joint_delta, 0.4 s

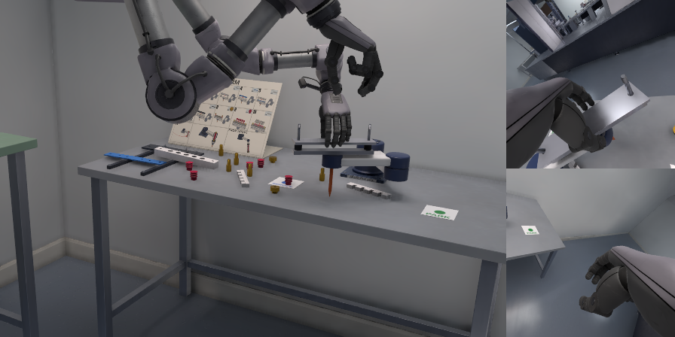R joints 13 16 128 15 -102 11, 480 -320 408, 1 0 -100, 100 -1 1, 32, tips 15 23 124, 23 71 125, 5 71 125, -11 40 66, -27 37 59. L joints 30 5 65 41 -94 -84, 541 209 182, -2 0 -100, -9 100 0, 60, tips 15 -10 125, 24 -85 126, 5 -84 125, -14 -84 122, -35 -80 110. Torso joints 634. Base. Camera 242 -1409 564, 5 96 -28, 100 -4 3

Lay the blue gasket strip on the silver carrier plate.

R500500500500500500501t500499500i500499500m500500500r500501499l500500500 L497501528503481516499t500500500i500501500m500501500r500500500l499496500 B500500500
